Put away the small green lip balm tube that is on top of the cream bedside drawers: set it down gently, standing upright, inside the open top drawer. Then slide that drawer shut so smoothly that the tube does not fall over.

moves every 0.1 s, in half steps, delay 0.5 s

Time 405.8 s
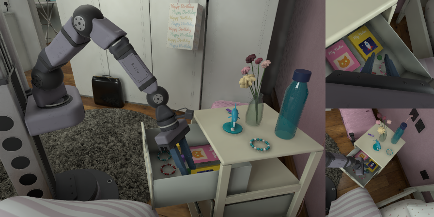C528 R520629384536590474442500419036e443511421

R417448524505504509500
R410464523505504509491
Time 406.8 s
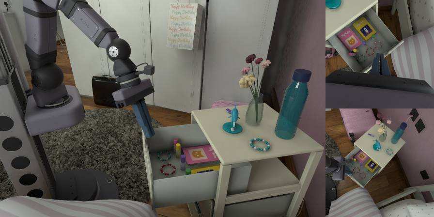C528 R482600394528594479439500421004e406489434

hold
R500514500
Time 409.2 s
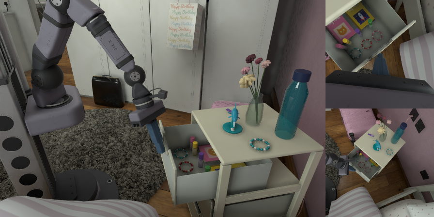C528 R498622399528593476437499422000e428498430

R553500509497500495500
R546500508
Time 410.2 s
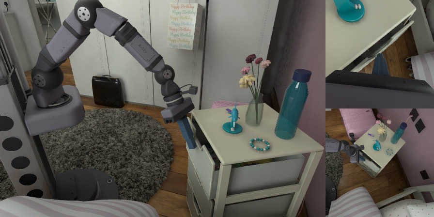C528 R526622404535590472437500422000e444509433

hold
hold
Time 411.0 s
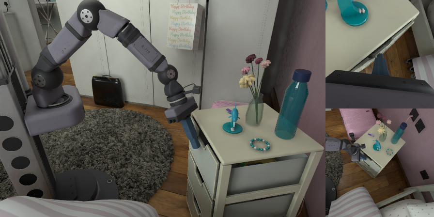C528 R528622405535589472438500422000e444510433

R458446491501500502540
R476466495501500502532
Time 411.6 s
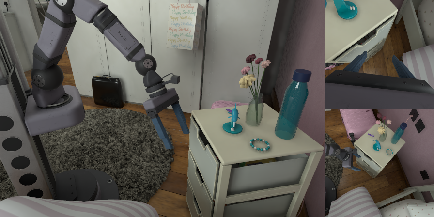C528 R509609401536589472438501422110e427497433

hold
hold
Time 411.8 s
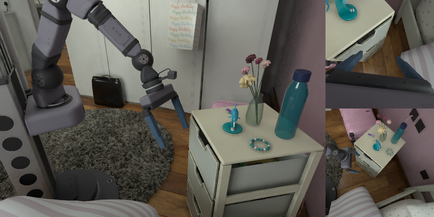C528 R508607401536589472438501422128e425496433

hold
hold
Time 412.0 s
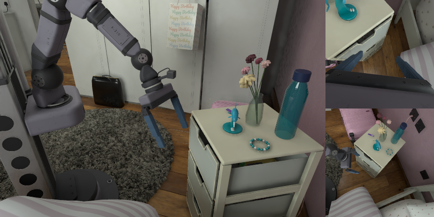C528 R508607401536589472438500422128e425496433

hold
hold
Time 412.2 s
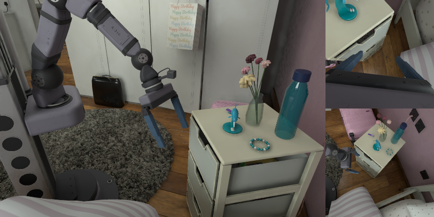C528 R508607401536589472438500422128e425496433

hold
hold
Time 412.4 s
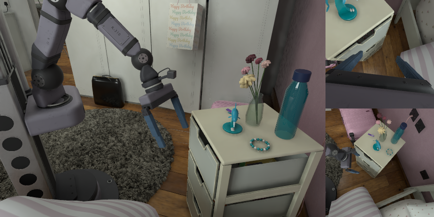C528 R508607401536589472438500422128e425496433

hold
hold
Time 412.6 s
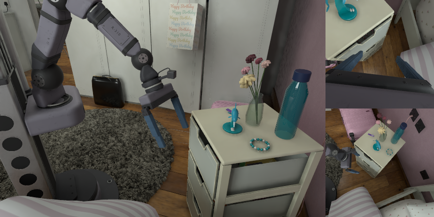C528 R508607401536589472438500422128e425496434

hold
hold
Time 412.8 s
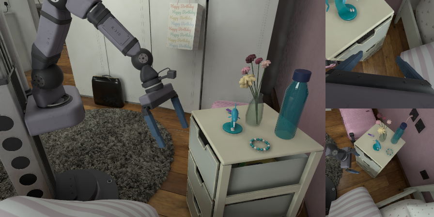C528 R508607401536589472438500422128e425496434

done
